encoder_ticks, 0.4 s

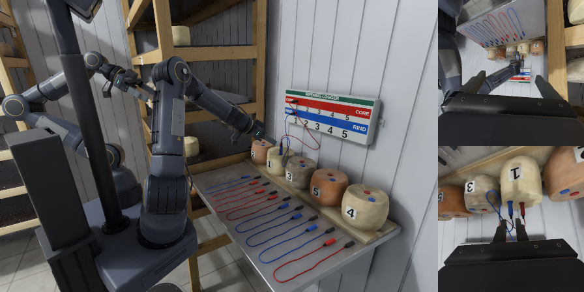R joints -56 42 -54 100 -61 30 98, 597 -217 1069, 66 -48 -57, 59 81 0, 19. L joints -31 -39 8 114 4 64 -17, 230 104 1292, 52 -63 -58, 77 64 0, 110. Torso joints 519. Base. Camera -213 -681 1404, 67 65 -36, 68 -73 -5
1412,2530,1434,3186,1355,2384,3160,19,1695,1606,2143,3340,2094,2777,1852,110,519,0,0,2048

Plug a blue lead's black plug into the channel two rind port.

1398,2427,1516,3256,1425,2416,3025,26,1695,1606,2144,3340,2094,2777,1852,110,519,0,0,2048
